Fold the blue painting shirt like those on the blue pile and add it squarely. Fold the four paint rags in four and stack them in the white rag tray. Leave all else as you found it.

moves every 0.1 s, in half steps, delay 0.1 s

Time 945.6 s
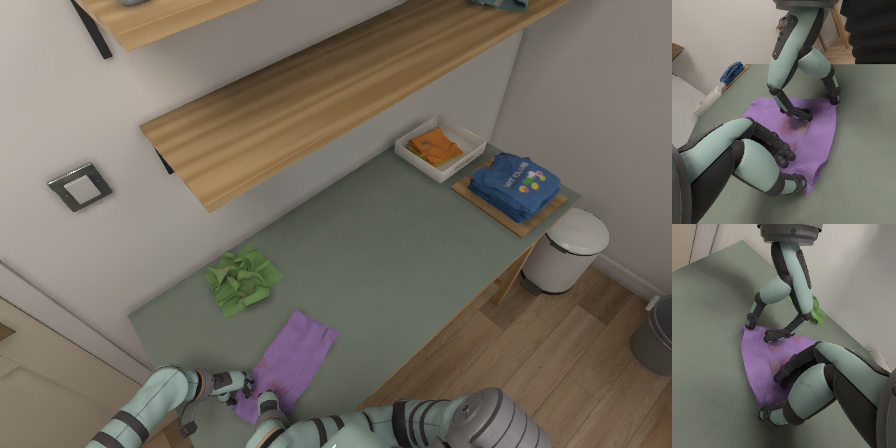C551 R445731301496600501478498598029t512509605i518551605m504552605e519717292 L427730311505599491415500448017t513483605i518453605m504453605e382662240

Ri500495500m500495500 Li500505500m500504500
Ri500495500m500496500 Li500505500m500504501
Ri500494500m500496500 Li500505499m500504500
Ri500494499m500496500 Li500505498m500504500
R501504498i500498499m500496500 L500504497t500491499i499502499m500500499
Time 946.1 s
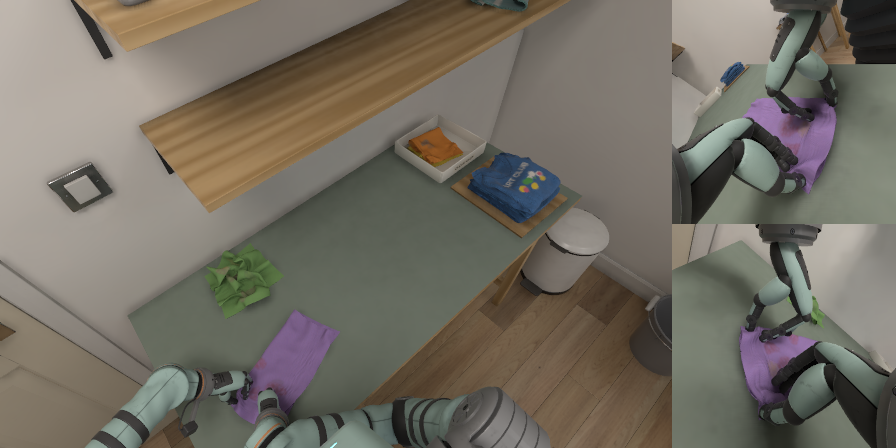C551 R445731302496600501478498598022t513511605i518546606m504546605e519716293 L427730311505599492415500448010t513482605i518460605m504458605e382662240

Rm500495500 Lt500487498i499503499m500501499
Rm500495500 Lt500484496i499504498m500502498
Rt500505500m500499500 Lm500503499
Rt501510499i500496499 Lt500490497i500505498
Rt501514498i499493498m500498499
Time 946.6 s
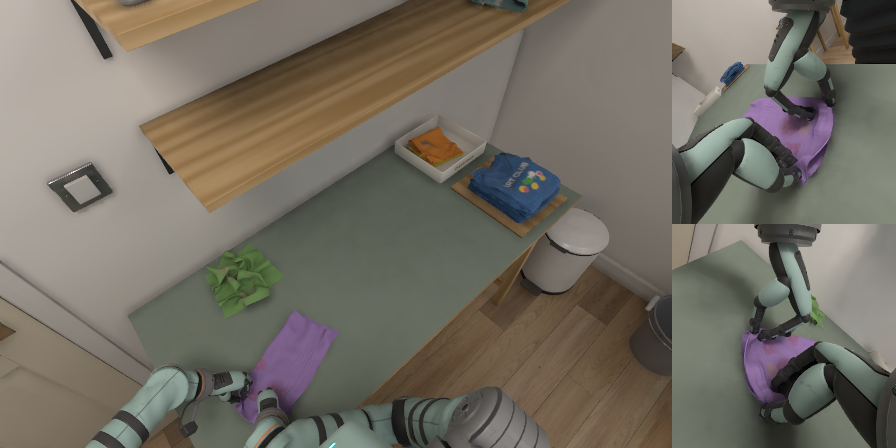C551 R445731302496600501478498597017t512514605i518544605m504543605e519717293 L427731311506599491415500448001t514473604i517461604m504459604e382663240

Rt501516497i499492497m500496498
Ri499494498 Lt500490497i499506497m500504499
Rt500507499i500495499m500495499
Rt501506499
R503500497t501507499i500495498m500495499 L498500499
